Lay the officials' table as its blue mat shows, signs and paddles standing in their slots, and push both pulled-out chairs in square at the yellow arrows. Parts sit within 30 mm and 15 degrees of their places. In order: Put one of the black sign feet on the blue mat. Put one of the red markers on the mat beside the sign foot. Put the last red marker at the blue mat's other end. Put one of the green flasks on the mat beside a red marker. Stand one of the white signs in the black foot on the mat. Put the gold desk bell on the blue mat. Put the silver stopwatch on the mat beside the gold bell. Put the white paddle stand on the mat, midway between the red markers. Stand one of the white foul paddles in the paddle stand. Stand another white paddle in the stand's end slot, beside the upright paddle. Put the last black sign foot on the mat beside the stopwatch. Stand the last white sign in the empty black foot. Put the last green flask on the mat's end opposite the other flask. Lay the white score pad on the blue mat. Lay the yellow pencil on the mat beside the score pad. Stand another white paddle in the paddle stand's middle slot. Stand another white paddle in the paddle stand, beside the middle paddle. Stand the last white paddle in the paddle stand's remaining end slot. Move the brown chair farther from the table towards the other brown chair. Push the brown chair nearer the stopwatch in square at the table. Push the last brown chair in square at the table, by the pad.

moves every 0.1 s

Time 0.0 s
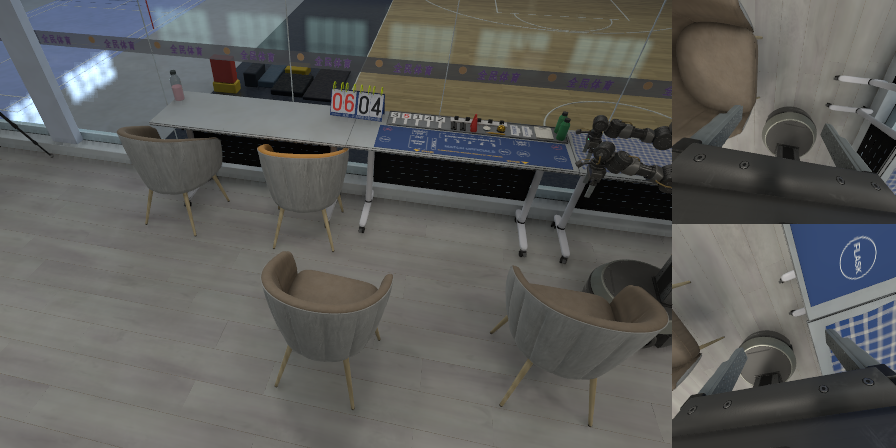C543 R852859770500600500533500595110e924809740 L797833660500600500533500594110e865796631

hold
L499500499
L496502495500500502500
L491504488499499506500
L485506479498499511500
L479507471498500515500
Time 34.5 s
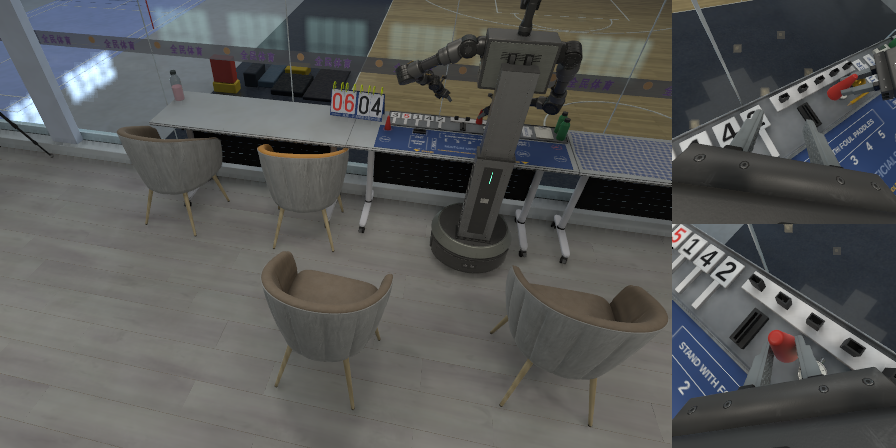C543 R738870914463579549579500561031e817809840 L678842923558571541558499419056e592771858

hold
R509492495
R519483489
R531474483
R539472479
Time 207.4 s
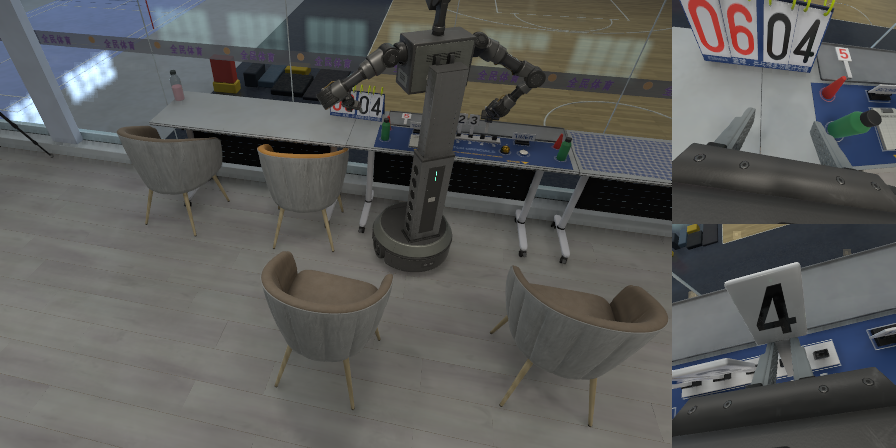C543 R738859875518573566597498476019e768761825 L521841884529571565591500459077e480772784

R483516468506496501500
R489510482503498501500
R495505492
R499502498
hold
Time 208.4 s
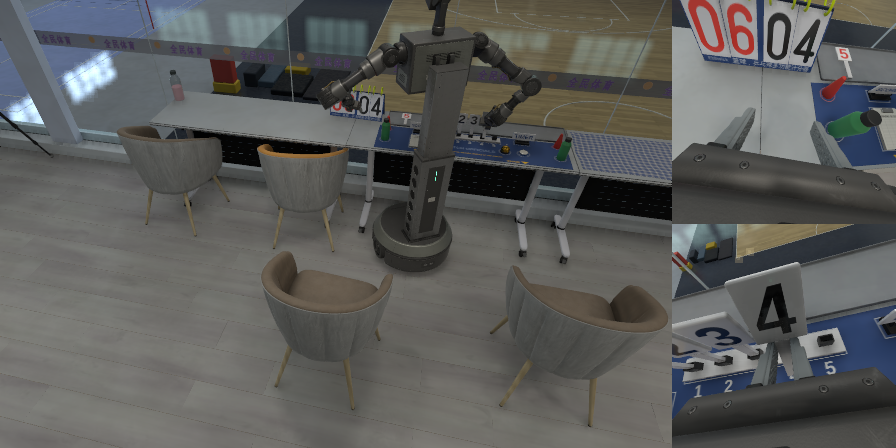C543 R735862869516566574598500478019e761769813 L521842885529571565591500459077e480772784

R502498508515500497500
R502498508517500496500
R502498509518500496500
R501498508518500496500
R501498508517500496500e471523483
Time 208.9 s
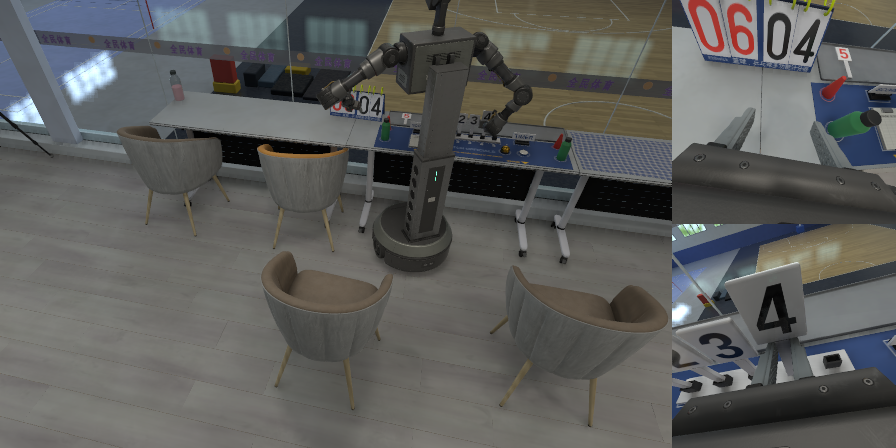C543 R735861873519541589598500479019e751779806 L521842884529571565591500459077e480772784

R502501507514500497500e472520484
R502505505510500498500e476517488
R500506503506500499500e483512493
Re490506494
hold
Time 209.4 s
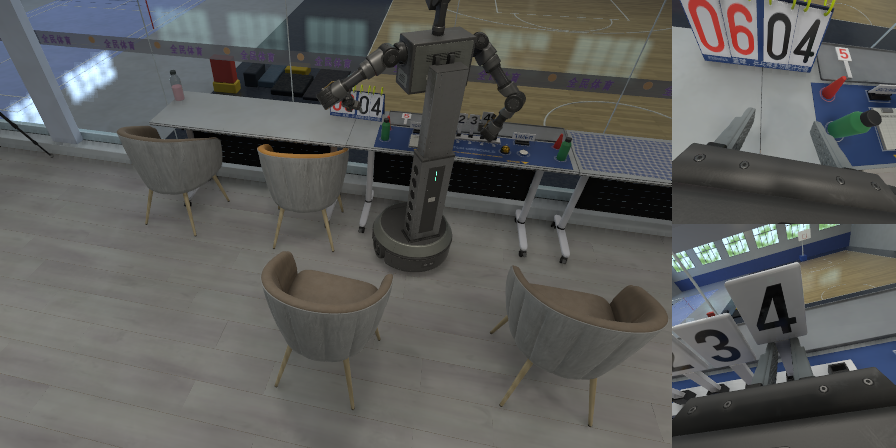C543 R736863875520529594598500479019e741786801 L521842885529571565591500459077e480772784

R501500500
hold
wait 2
R500501500
R500503500
R500505500
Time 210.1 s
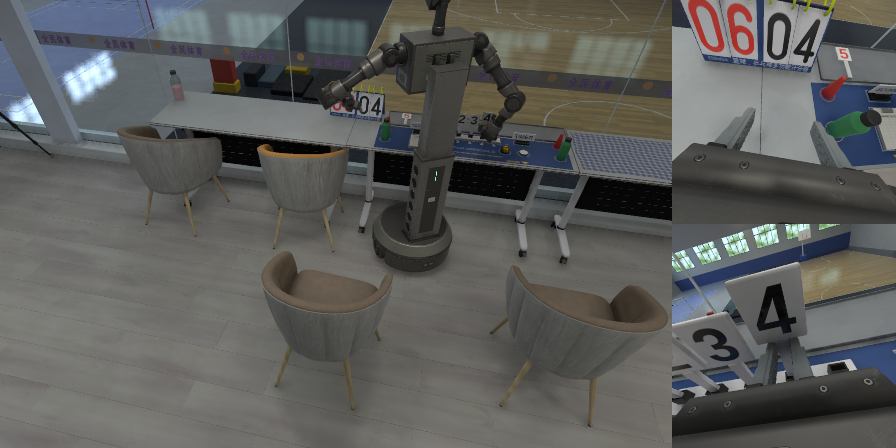C543 R736864875520529594598500479019e740786801 L521842885529571565591500459077e480772784

R500506500
R500507500
R500507501
R500506501
R500506501
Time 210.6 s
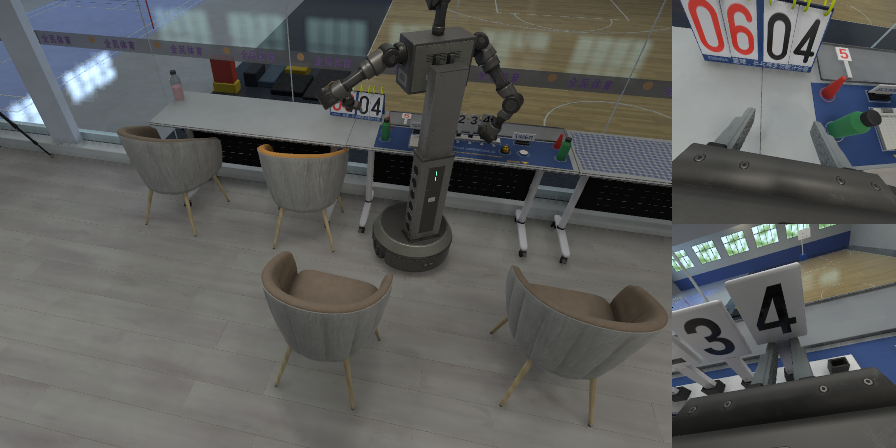C543 R736867875520529593598500479019e738788801 L521842885529571565591500459077e480772784

R501506500500500500500
R500506500
R500506501
R500506501
R501505500
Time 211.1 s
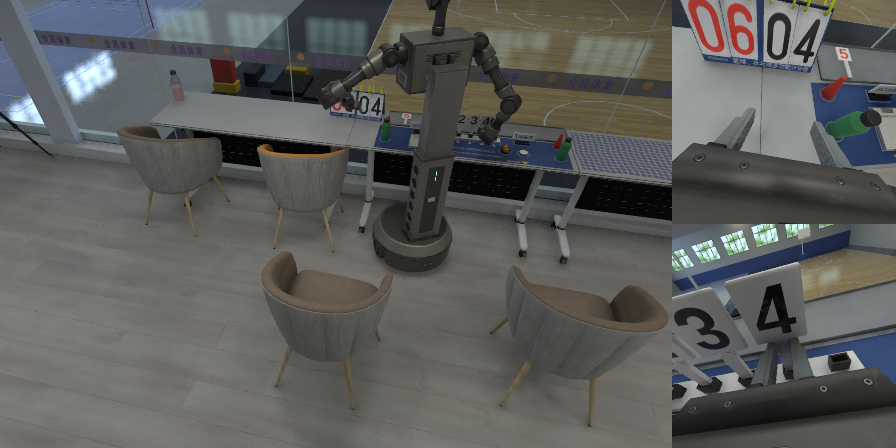C543 R736870875520530593598500479019e736790801 L521842884529571565591500459077e480772784

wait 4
R501501500500500500500
hold
hold
hold
R500500500500500500500
hold
hold
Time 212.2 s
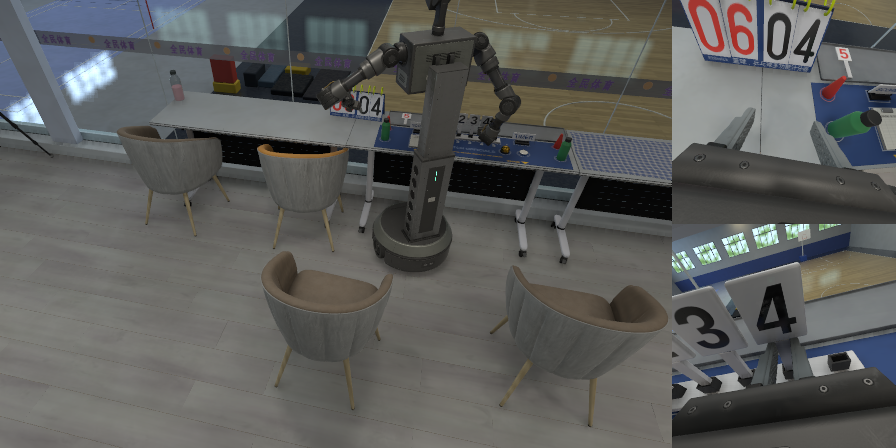C543 R736870875520529594598500479019e735791801 L521842885529571565591500459077e480772784

hold
R500500500500500500523
hold
hold
hold
hold
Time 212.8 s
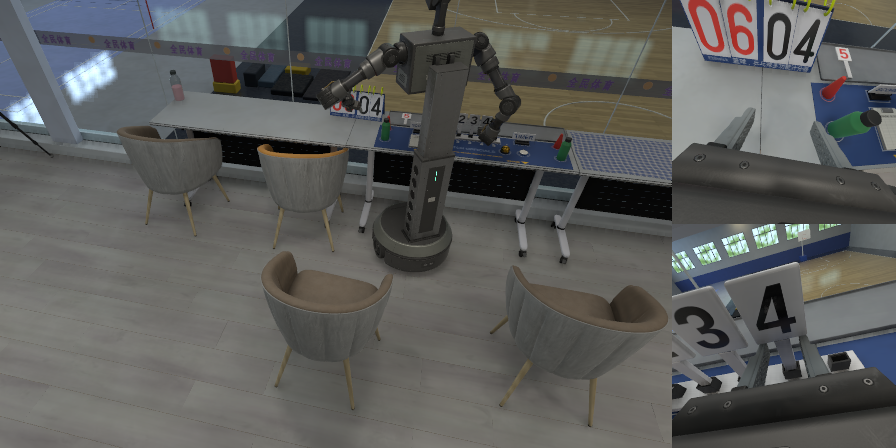C543 R736870875520529594598500479042e735791801 L521842885529571565591500459077e480772784

hold
R499499498
R495495490499500501500
R488487482498500502503
R479473482496500504500e512474477
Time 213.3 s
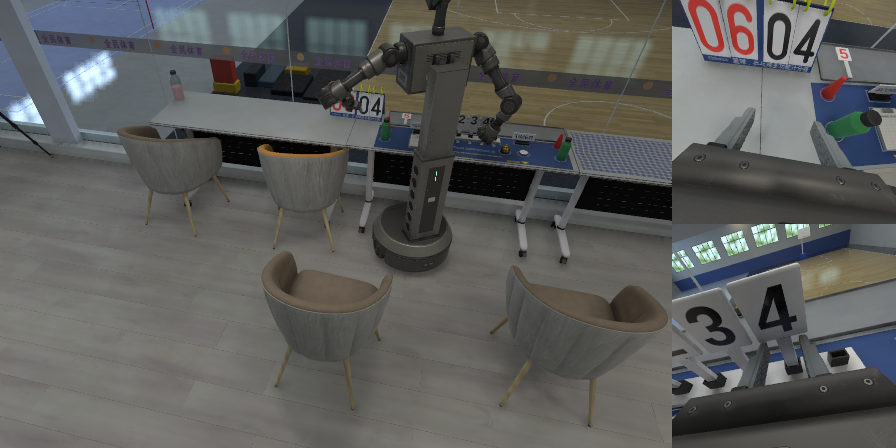C543 R734868872520530593598501479042e736789799 L521842885529571564591500459077e480772784

R472461489496501506500
R469454503495501507500
R468455516494500508500
R469458527494500508500
R470462532494500508500
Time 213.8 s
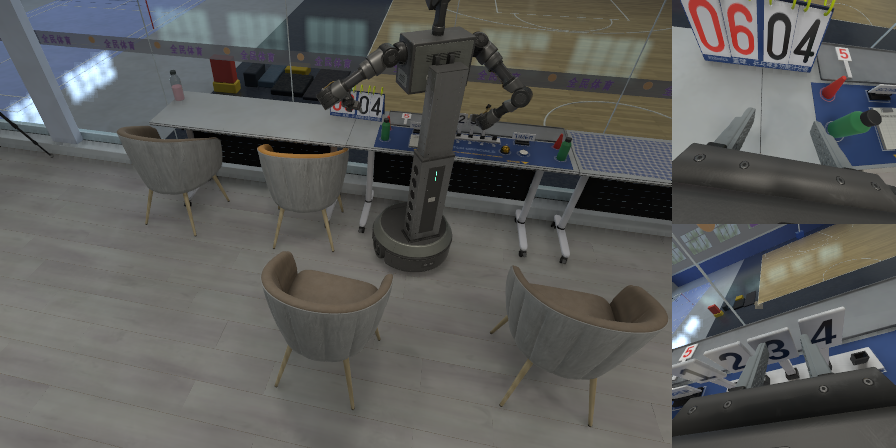C543 R721849873518540590597509477045e746776794 L521842884529571565591500459077e480772784

R469466536493500508500
R469471540493500508500
R469480544492500507500e498523527
R470489548491499507500
R471500551490499507500
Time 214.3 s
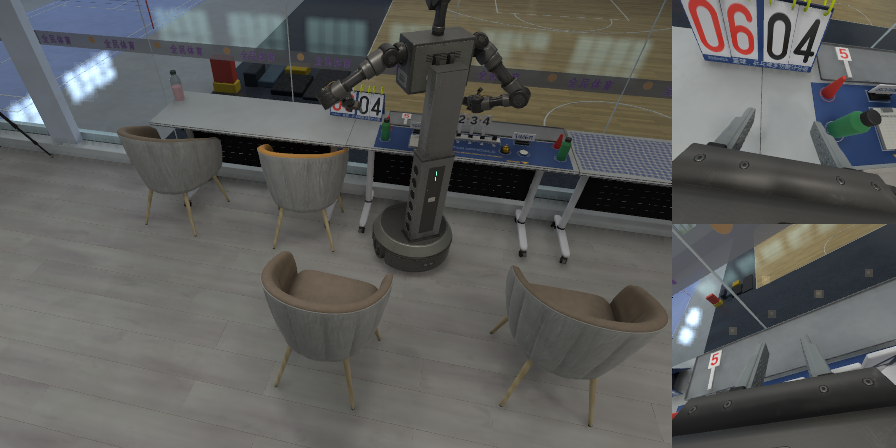C543 R705836894512555583595519474045e747783805 L521842884529571565591500459077e480772784

R472509552490500506500
R472517550490500505500
R473522548489500505500
R474525547489500505500
R474526545489499506500
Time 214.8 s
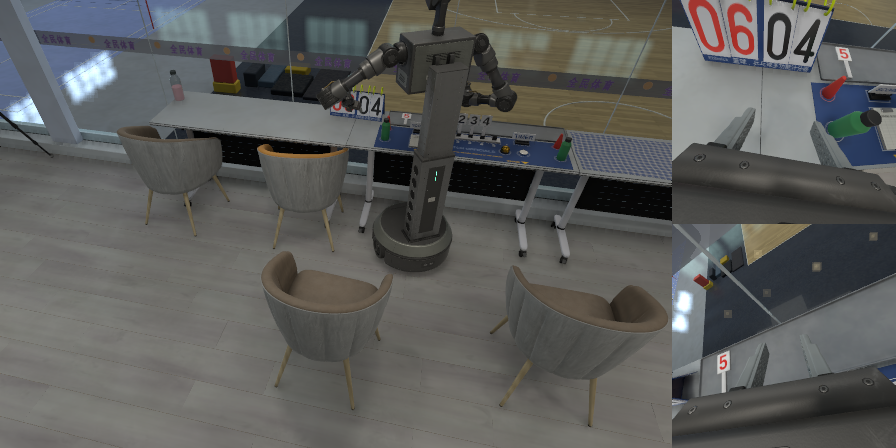C543 R691844918506569572593523470045e739798829 L521842884529571565591500459077e480772784

R474525541489499505500
R476523536488499505500
R476522532488500505500
R478520527488500504500e468519515
R478520522487499504500e445532502
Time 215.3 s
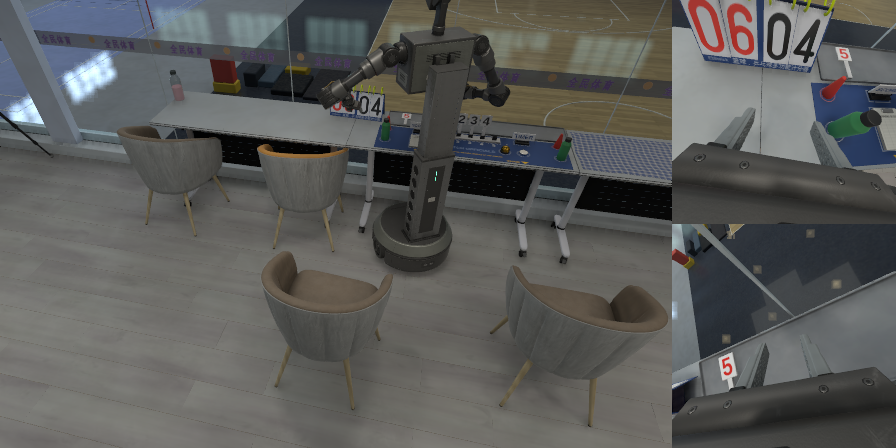C543 R680855937501581559591524466045e734802850 L521841885529571564591500459077e480772784

R477521519485499504500e428536503
R476523518482499504500e417531515
R474522514480498504500e413522526
R475520510479498503500
R477518506479499503500
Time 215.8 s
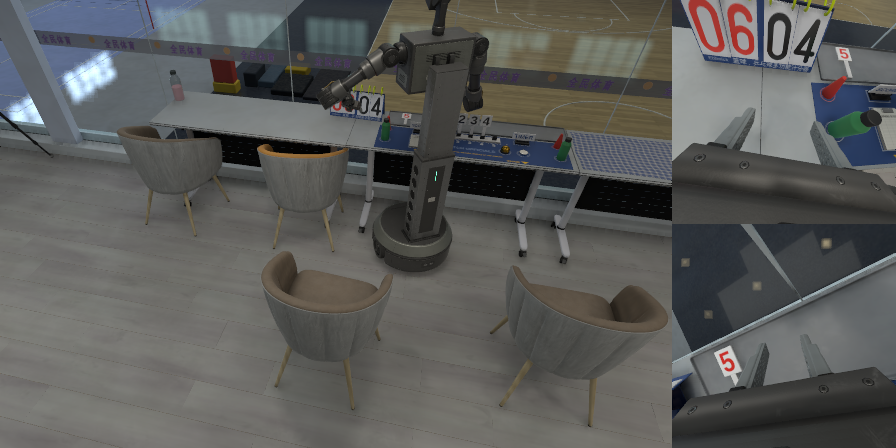C543 R668865945494594533590519461045e697815858 L521842885529571565591500459077e480772784

R479515502479500502500
R481513499479500502500
R482512498479500502500
R483511498479501502500
R484510497479502502500
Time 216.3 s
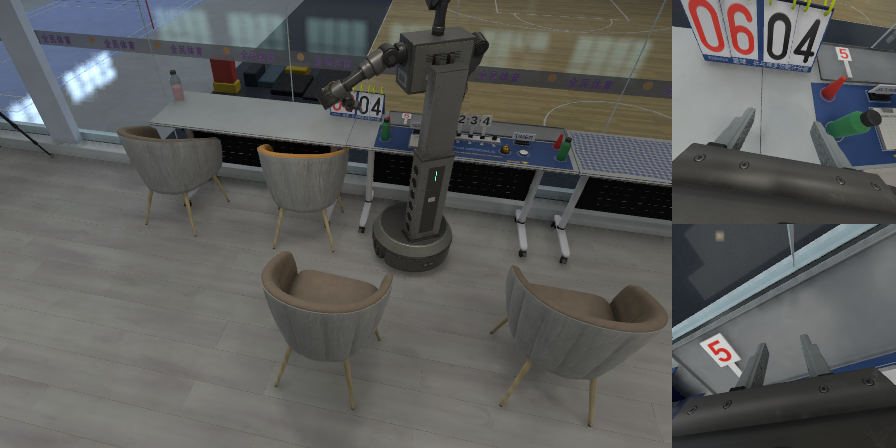C543 R659872945490599498589508456045e675811876 L521842884529571565591500459077e480772784

R487508496482502501500
R490506496486501501500
R494503497491501501500
hold
R499500499498500500500
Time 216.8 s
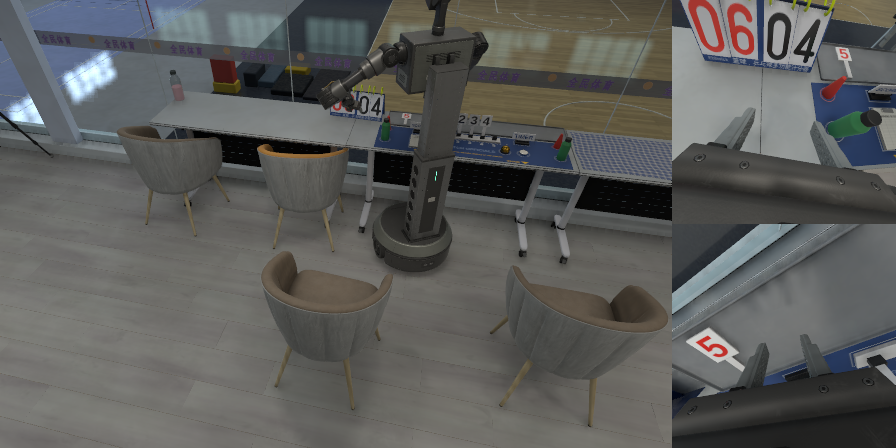C543 R654875944487597477588500453045e672805886 L521842885529571565591500459077e480772784

hold
hold
hold
B500500506
B500500520
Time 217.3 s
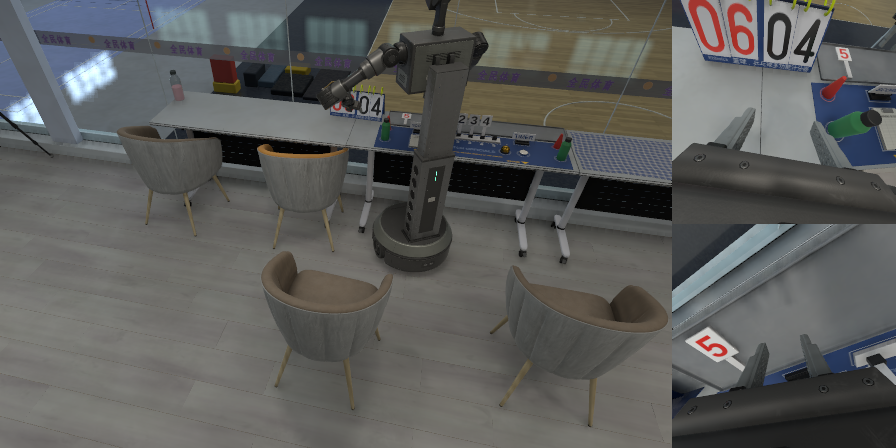C543 R654875944488596476589500454045e671805887 L521842884529571565591500459077e480772783

L500500499 B500500539
L499500498 B500500554
R498499499 B499500561
R498499499 L498500498 B499500562
B500500554
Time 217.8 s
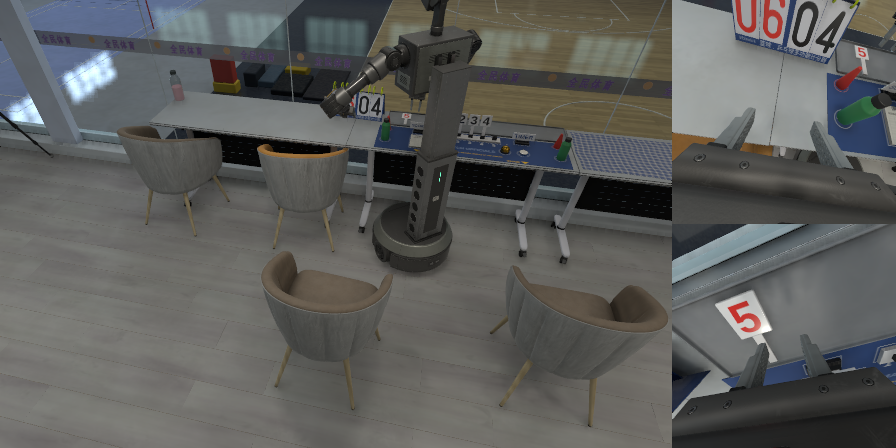C543 R627875946492596474596500471045e656805894 L508842863516571569597500476077e487772756

L501499500 B500500540
R502501502 B500500521
L501500503
R503501501 L501500503
R501500500
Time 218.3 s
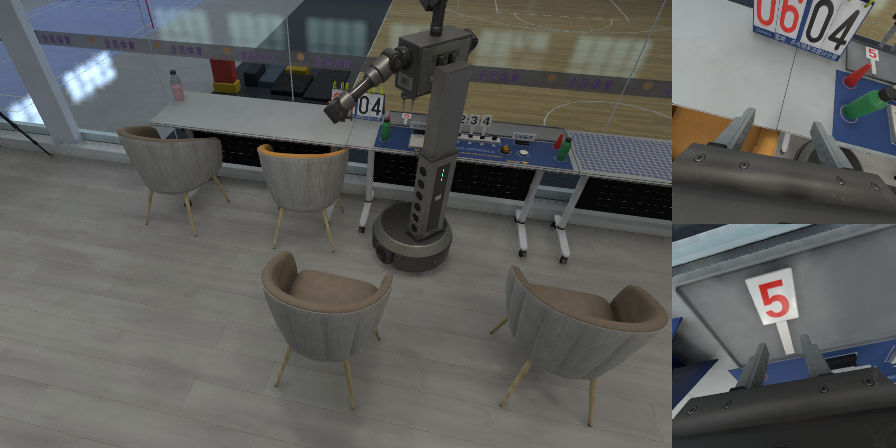C543 R617875946494596474598500478045e649805896 L504842854511571570599500484077e491772746

hold
hold
L500500499
hold
hold
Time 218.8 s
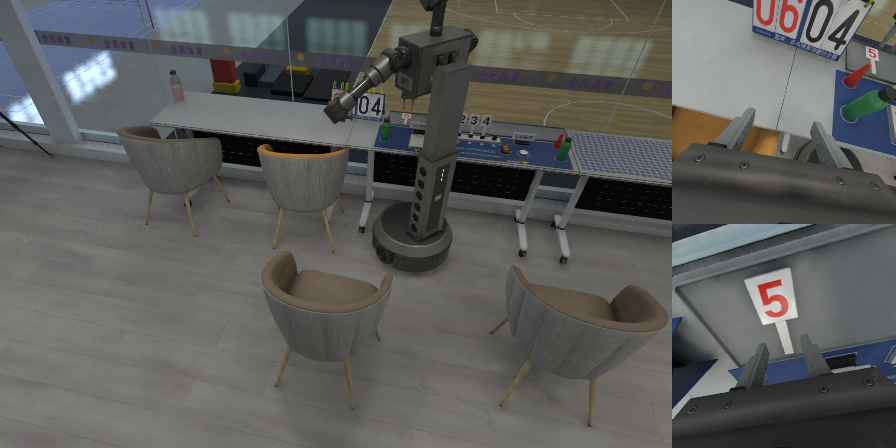C543 R617875946494596474598500478045e649805896 L504842854511571570599500484077e491772746

hold
hold
hold
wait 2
R500500500499500500500
R499502497496500501500
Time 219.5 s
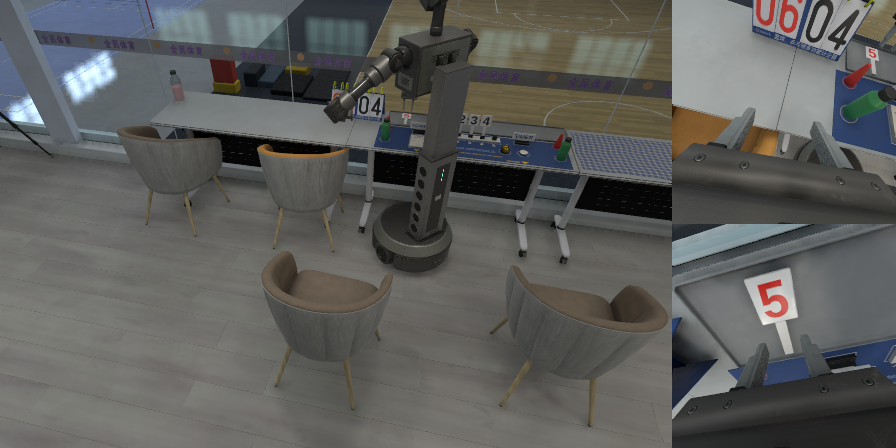C543 R617875946494596473598500478045e649805896 L504842854511571570599500484077e491772746

R497506494492500502500
R495521492491499502500
R495535494492499502500
R499539496495500501500
R501531500
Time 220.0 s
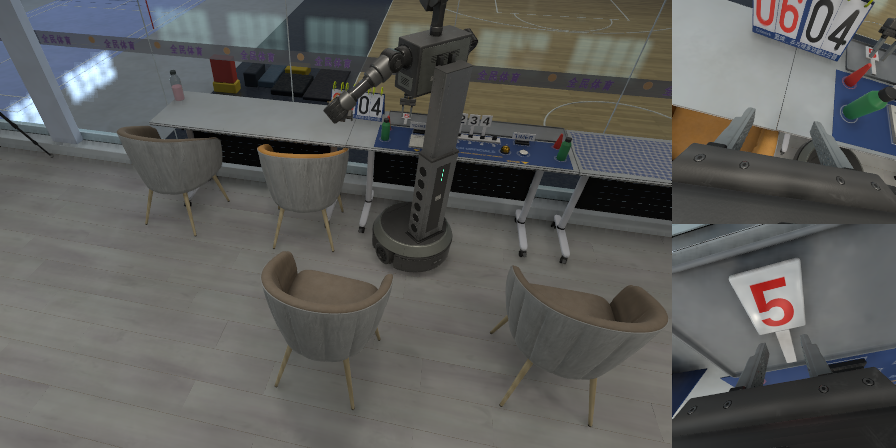C543 R615888943492592461598500479045e650799907 L504842854511571570599500484077e491772746

R501518500
hold
R500501500
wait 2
R500501500500500500463
hold
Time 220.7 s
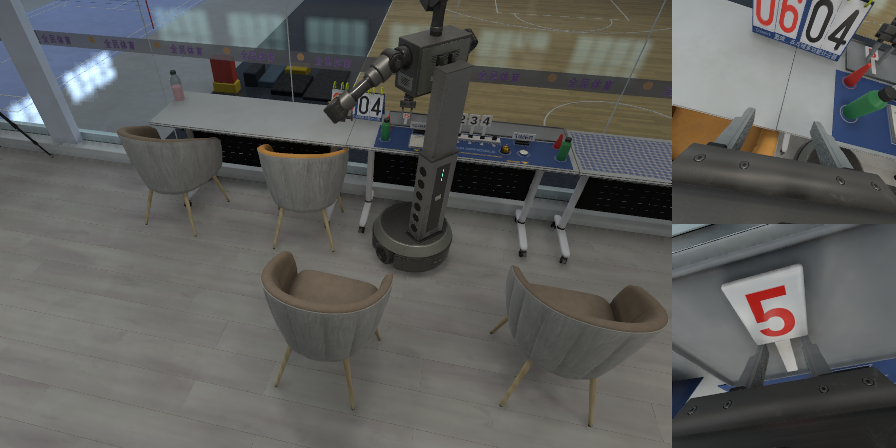C543 R616890943492592462598500479045e650796910 L504842854511571570599500484077e491772746

hold
hold
hold
hold
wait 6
R500499500
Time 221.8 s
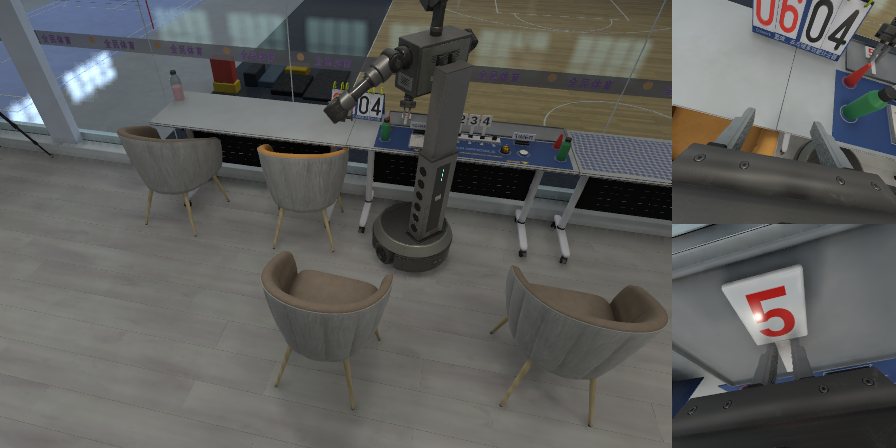C543 R616890943492592462598500479019e650796910 L504842854511571570599500484077e491772746

R499488501503500500500
R499476502507500501500
R500472502514501500500
R501477502518501500500
R499485501520501500500
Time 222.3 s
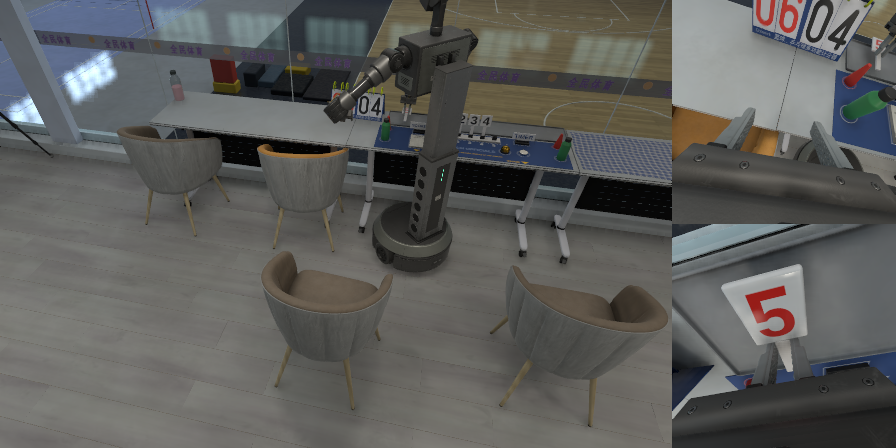C543 R615881944491597477598504478019e652806895 L504842854511571570599500484077e491772746

R497490502520501500500
R496493501520502500500
R495492499521502500500
R492488490521501499500
R490482481521501498500
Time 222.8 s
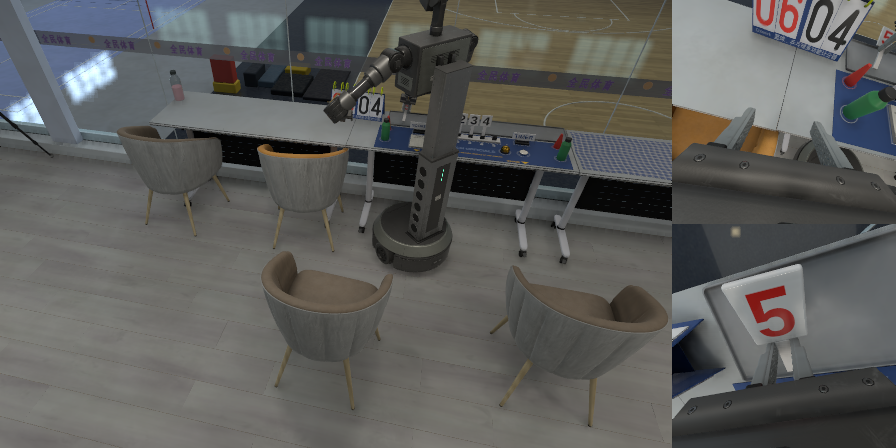C543 R614877945492599508597509478019e666813881 L504842854511571570599500484077e491772746

R489475468519502498500
R492470459515503498500
R500467454509503497500
R508464455504502496500
R515461457498500495500
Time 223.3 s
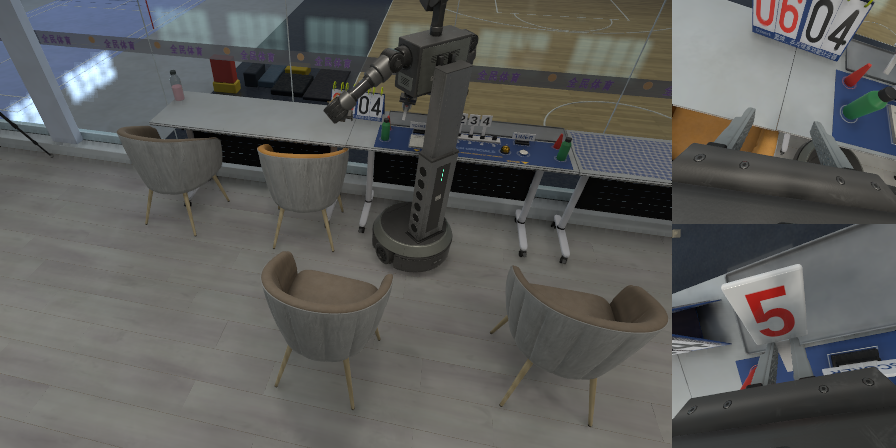C543 R611862925498594534597511477019e685813880 L504842854511571570599500484077e491772746

R520461461494499494500
R520466469493498494500
R517474478494498494500
R510485488495499495500e489503481
R505494496e491502491
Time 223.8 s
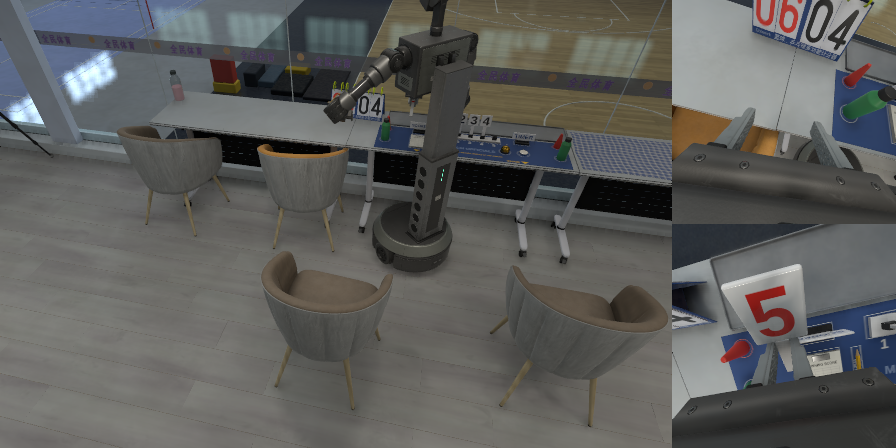C543 R619847911504597526598502479019e682816863 L504842854511571570599500484077e491772746

hold
R501500501
hold
hold
B498500497
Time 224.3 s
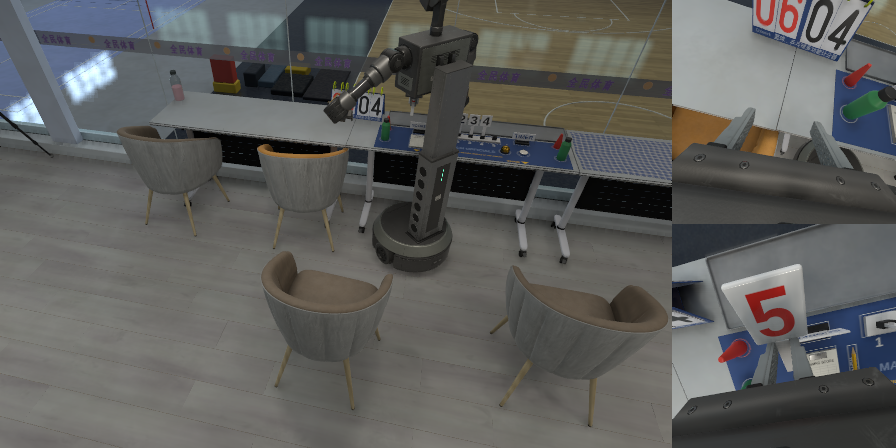C543 R619847910506597524598500479019e681817862 L504842854511571570599500484077e491772746

B491500486
B480500471
L502499499 B470501456
R504498497 B462502443
L503498499 B456503433
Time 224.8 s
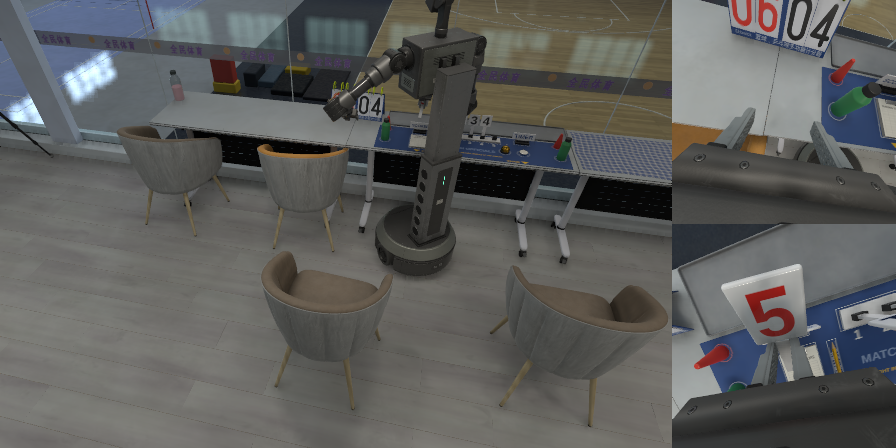C543 R637847901508597523595499467019e693817846 L516842859519571568596500472077e491772752

B451503428
R500500500 L500500501 B449503426
B449503427
B452503429
B457503436
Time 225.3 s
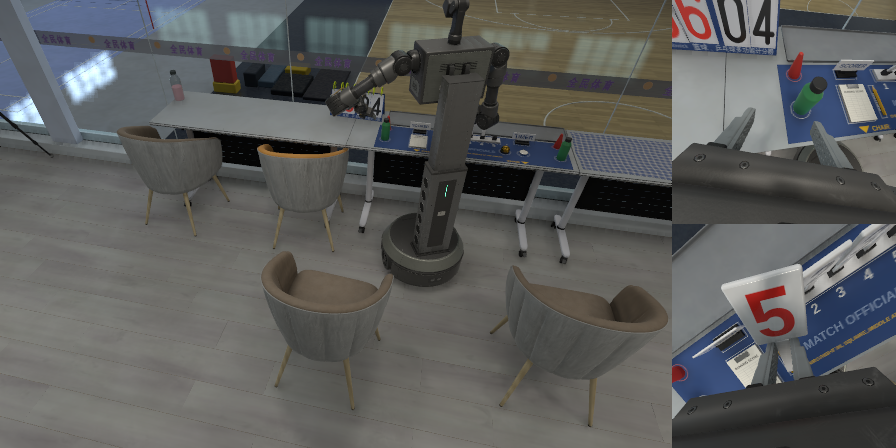C543 R670847874513597520584500446019e712817803 L543842862535571562587500450077e493773767

B464502447
B471501460
R498500502 L498501501 B482501475
R498500502 B492501488
L498501501
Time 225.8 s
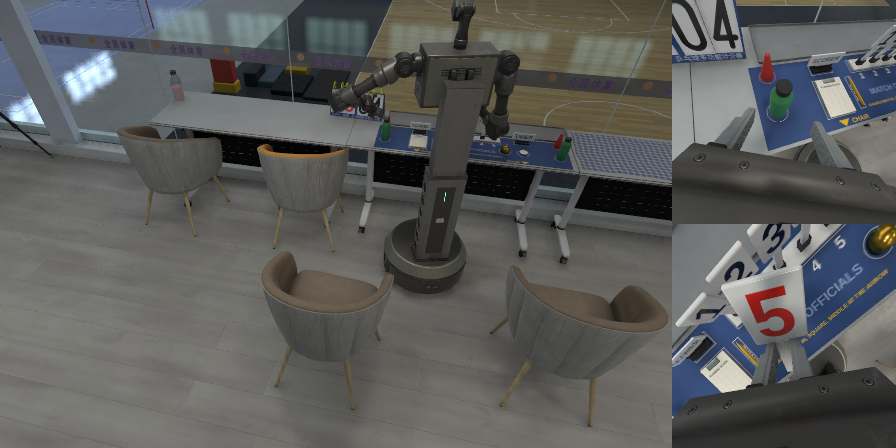C543 R688846852516597519574500433019e717817780 L560841860544571555578501437077e495772773

R499501503
hold
hold
hold
R510506499502497500500 B500500500
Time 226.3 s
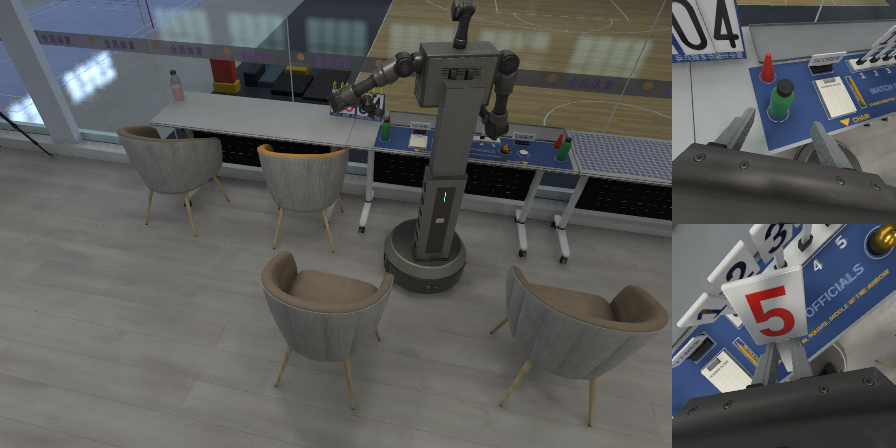C543 R687847853517597518575500433019e717817781 L559842860544571555578500437077e495772773

R522513501505494499500
R536521502507491499500
R546523503509488499500
R553522504510485499500
R556517506511484498500
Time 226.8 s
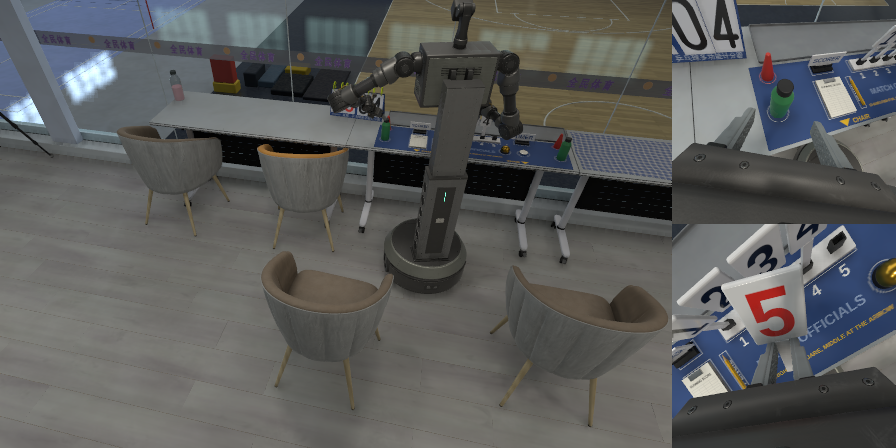C543 R702855854515594530583504444019e736812771 L559842861544571555578500437077e495772773

R556509509510484497500
R557504512510484495500e566464495
R556503513511487494500e569456501
R559503514513489492500e565454502
R558505513515491492500
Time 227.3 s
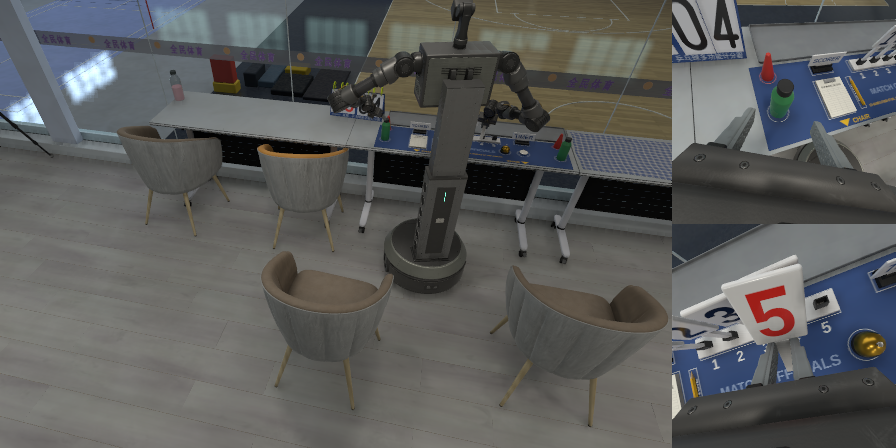C543 R729859859512587549594505468019e765795767 L559842861544571555578500437077e495772773

R558505512517492491500
R548505509515494493500
R536504507512497495500
R521502504507499497500
R509502502
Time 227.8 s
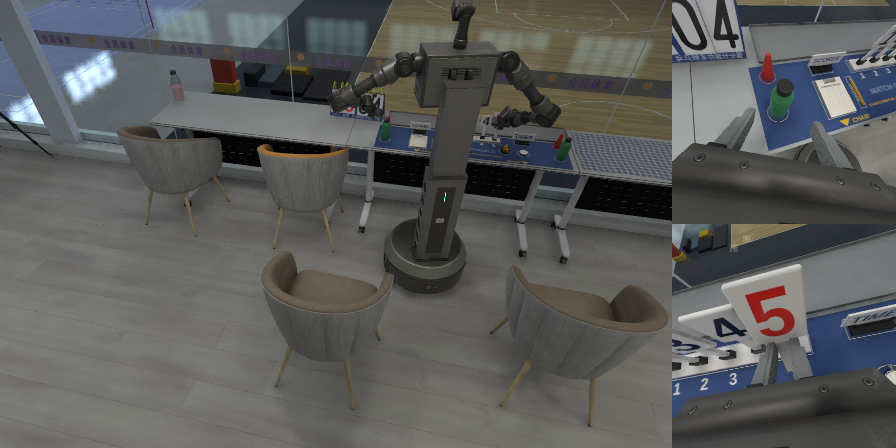C543 R752861864514571569598501479019e773787763 L559842860544571555578500437077e495772773

R502500500501500499500
R500500500
hold
hold
hold
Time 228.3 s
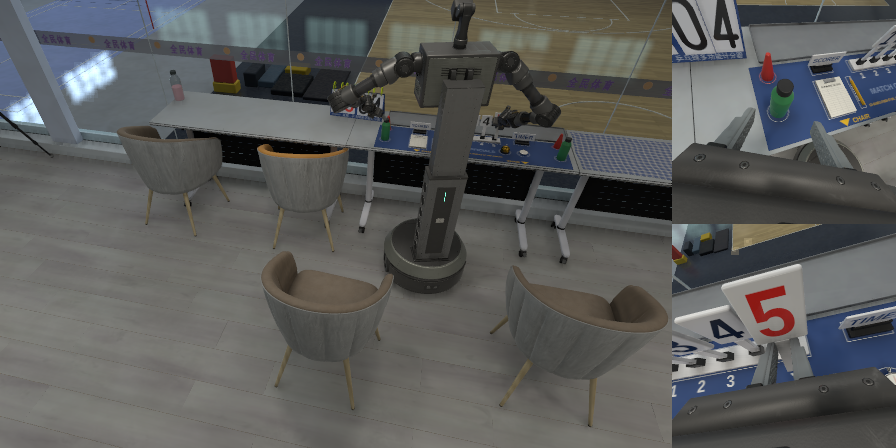C543 R753861864515570569598500479019e773787763 L559842861544571555578500437077e495772773

R501500503504500499500
R501499507510500498500
R502497510516500497500
R503496511519500496500
R503496512520501495500
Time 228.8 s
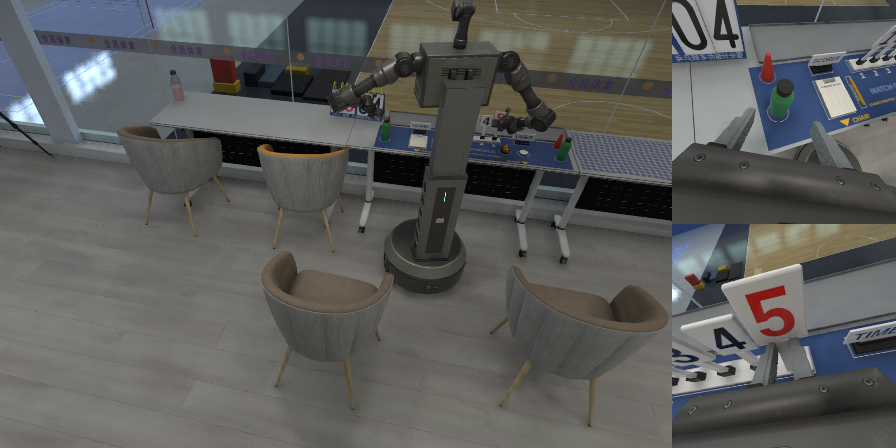C543 R754861867517557581598501479019e767792760 L559842861544571555578500437077e495772773

R503497511519501496500
R502503508513501497500
R501509504507500498500
R500509501
R500506500501500500500
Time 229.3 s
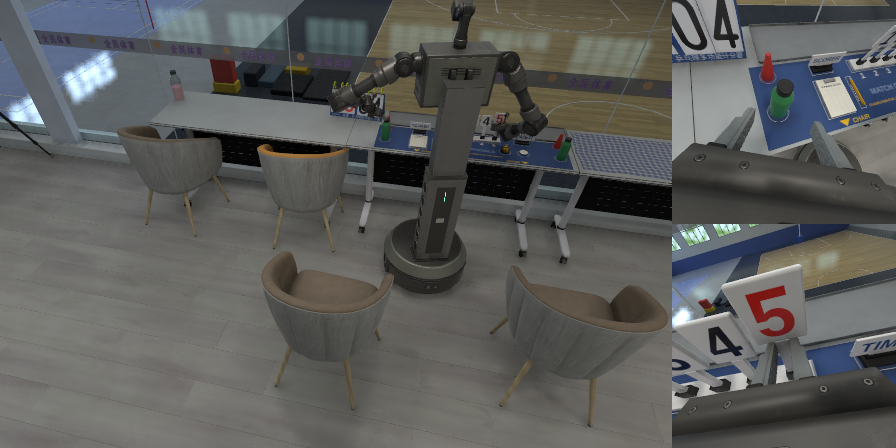C543 R754863871520539590598500478019e758799760 L559842861544571555578500437077e495772773

hold
hold
hold
R500501500
R500503500
R500504500
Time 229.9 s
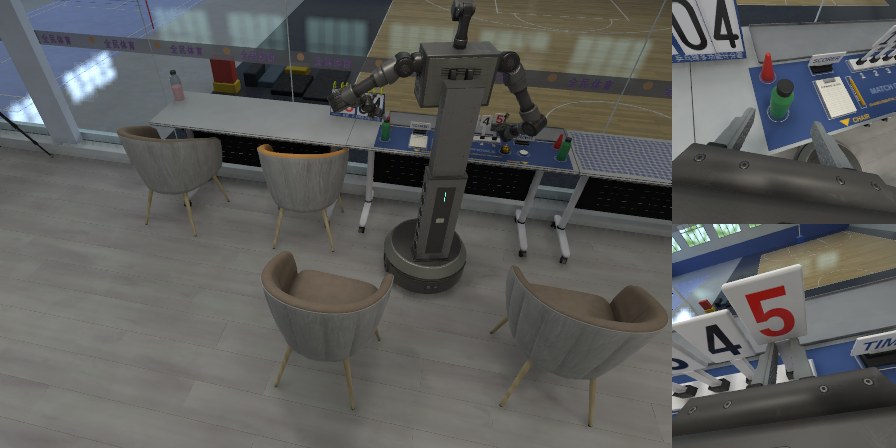C543 R754864871520539590598500478019e758800761 L559842861544571555578500437077e495772773

R500505500
R500506500
R499507500
R499506500
R499506499
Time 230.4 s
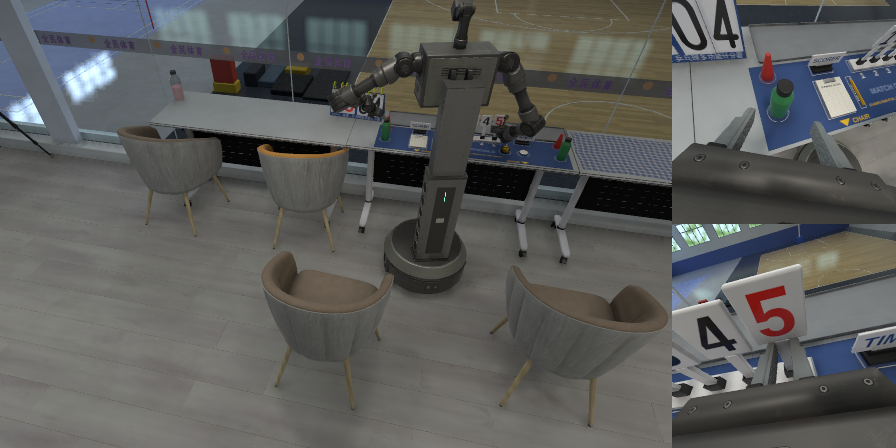C543 R755866871520539590598500478019e756801761 L559842861544571555578500437077e495772773

R500506499
R500506500
R500506501
R500506500
R500505500
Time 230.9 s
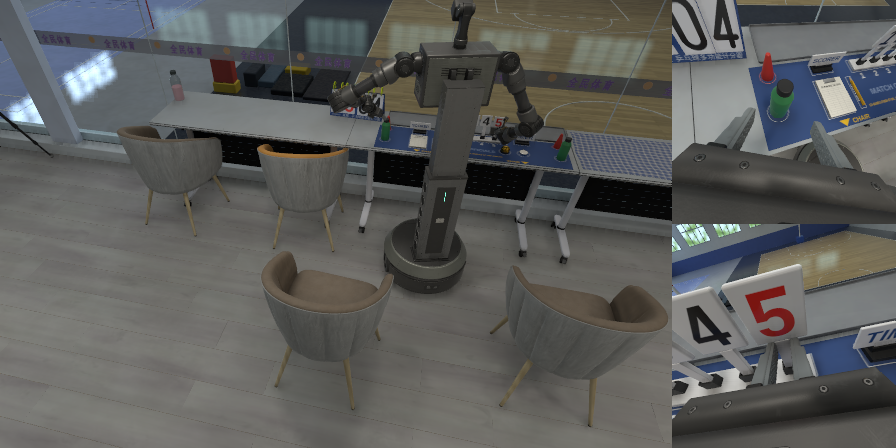C543 R755870871520539590598500478019e754802762 L559842861544571555578500437077e495772773

hold
hold
hold
R500501500499500500523
hold
hold
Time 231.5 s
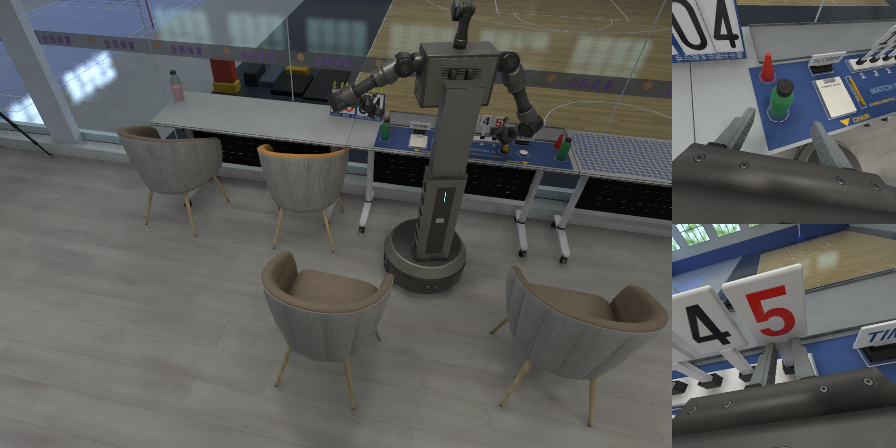C543 R755870871520540590598500478028e754802762 L559842861544571555578500437077e495772773

hold
R500500500
hold
R499500498 L500500500500499500500
R495497489499499501500e506494493 L502502502499496500500
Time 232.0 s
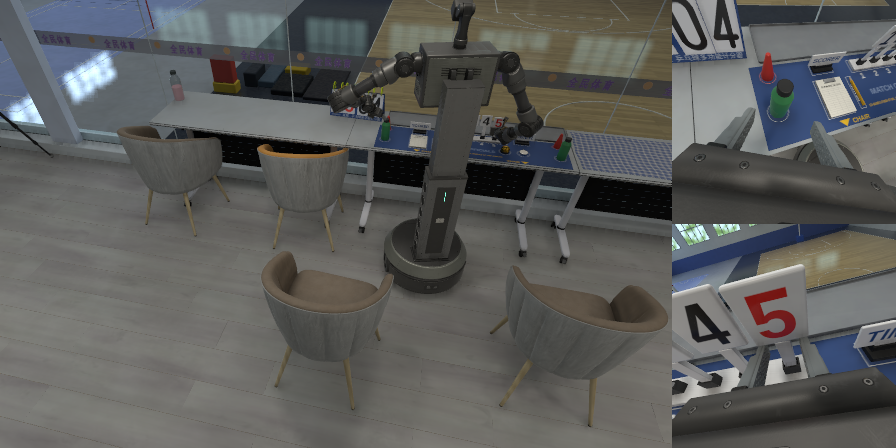C543 R754870871520540590598500478042e754802762 L559842861544571555578500438077e495772773

R489493479497498502500e512489484 L505504504498492500500
R479485471494496505500e520481477 L508507506496487500500
R470480469490494507500 L509509507495483500500
R464477476487493509500 L511509507495481500500
R462477487485492510500 L511509507495481500500
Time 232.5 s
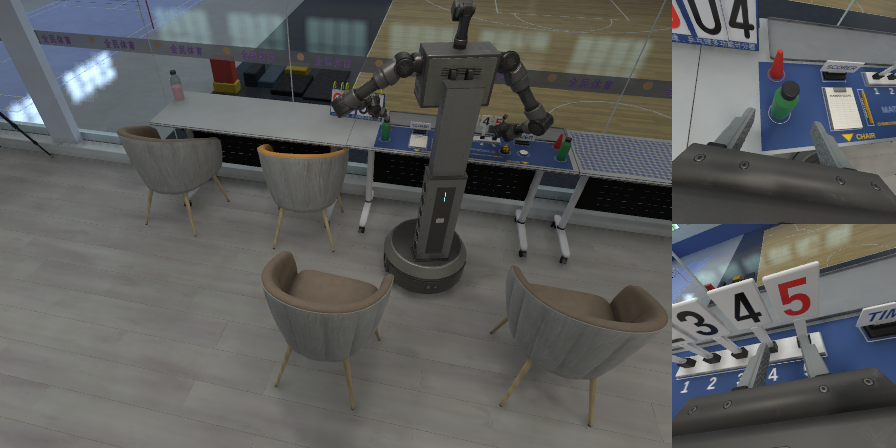C543 R745864859512550586599505484042e763793753 L562845863533574559588497453077e500781774

R462479498483493510500 L511508506494481501500
R461481506482494509500 L511507505494480501500
R459483515482496508500 L513505503495480500500
R456485520482498507500 L513503501495480500500
R453486522483501505500 L513502500495481500500
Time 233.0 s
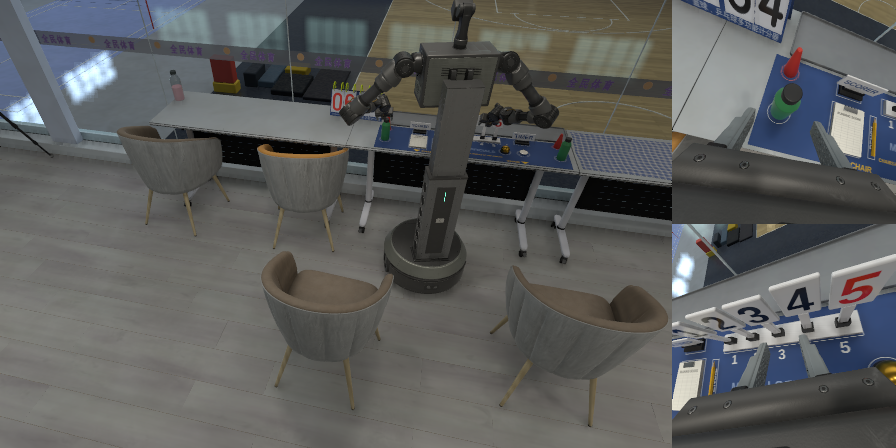C543 R724854862494574567598517489042e771790766 L569848865511580559599495489077e512793776

R451486521484503502500 L513501500495481500500
R450484520488505499500 L513500499495481500500
R452481519493506495500e451534549 L513499498495481500500
R460482519498507493500e466518553 L512498497496483500500
R469484520503506491500e489494566 L511497495496485500500
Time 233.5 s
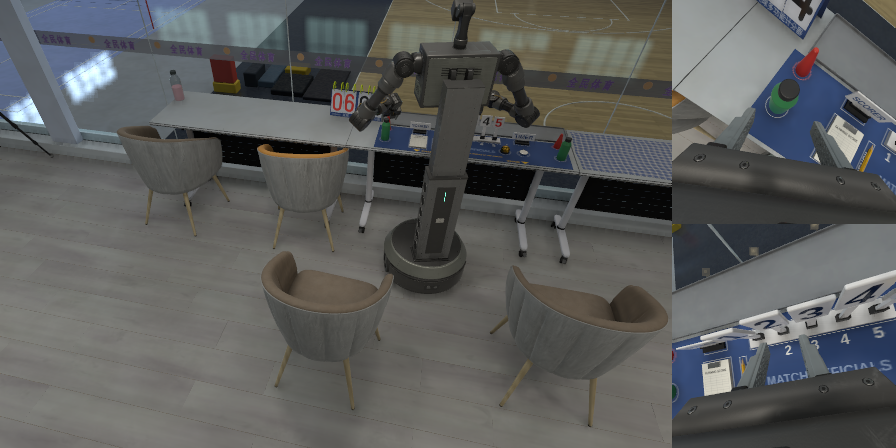C543 R703847870500584554597513479042e757802791 L575848865495584554598495518077e525803780

R478488519505506490500e500480570 L510496495497486500500
R485492516505505491500e496481559 L513495493496484500500
R491494513504504493500e493485543 L514492492496482501500
R495496508503502495500e495491525 L516490489495481501500
R498498503 L515489489496482501500
